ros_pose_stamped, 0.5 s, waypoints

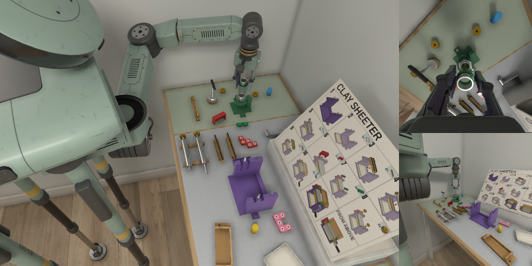R 713 160 138, 0 0 -100, 62 -79 0, 39. Base. Camera 207 -512 877, 26 56 -79, 90 -43 -1
pose: {position: {x: 0.7133, y: 0.1598, z: 0.1383}, orientation: {x: 0.945, y: 0.326, z: -0.002, w: 0.001}}
gripper: {position: 0.0394}
base: {forward: 0.0000, left: 0.0000, turn_left: 0.000}

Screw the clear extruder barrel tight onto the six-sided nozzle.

pose: {position: {x: 0.7134, y: 0.1595, z: 0.1381}, orientation: {x: 0.619, y: 0.786, z: -0.001, w: 0.002}}
